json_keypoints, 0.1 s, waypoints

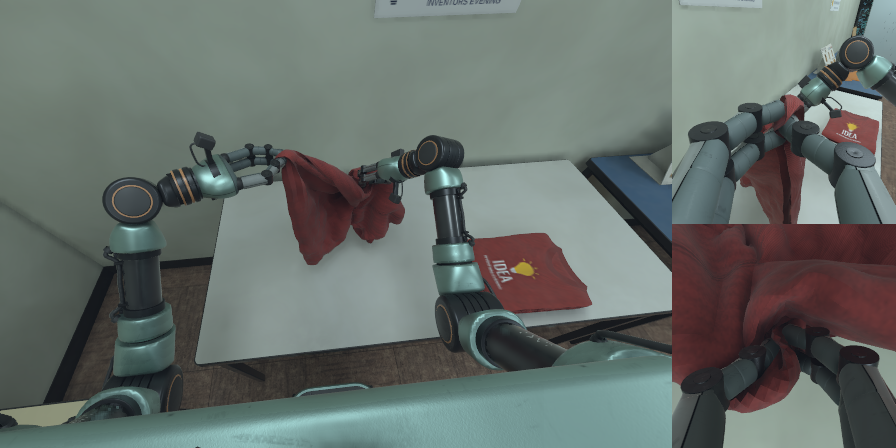R 637 -143 355, 48 47 -74, -13 87 48, 2, tips 0 -10 146, 12 6 147, -12 11 148. L 528 66 536, 47 -87 -15, -88 -47 0, 0, tips 0 3 146, 12 -7 147, -12 -5 147. Base. Head -6 54. Camera 126 -7 879, 58 -6 -81, -10 -100 0
{"right": {"points": [579.1, -200.2, 443.3, 638.4, -152.8, 349.8, 635.7, -133.9, 360.1], "thumb": [0.0, -10.0, 145.8], "index": [11.5, 6.5, 147.0], "middle": [-11.5, 11.1, 147.7]}, "left": {"points": [472.3, 170.3, 553.9, 519.6, 61.1, 535.6, 537.3, 70.5, 535.6], "thumb": [0.0, 3.3, 145.7], "index": [11.5, -6.6, 147.0], "middle": [-11.5, -4.8, 146.7]}, "base": [0.0, 0.0, 0.000], "head": [-0.099, 0.950]}

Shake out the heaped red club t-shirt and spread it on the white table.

{"right": {"points": [611.6, -184.1, 433.6, 674.9, -141.5, 340.4, 672.5, -123.7, 349.1], "thumb": [0.0, 22.4, 125.2], "index": [11.5, -19.4, 132.5], "middle": [-11.5, -16.6, 133.0]}, "left": {"points": [469.8, 154.9, 552.6, 519.6, 46.9, 533.5, 537.0, 56.8, 533.4], "thumb": [0.0, -27.8, 123.8], "index": [11.5, 19.1, 132.3], "middle": [-11.5, 19.1, 132.4]}, "base": [0.0, -0.1, 0.000], "head": [-0.113, 0.952]}
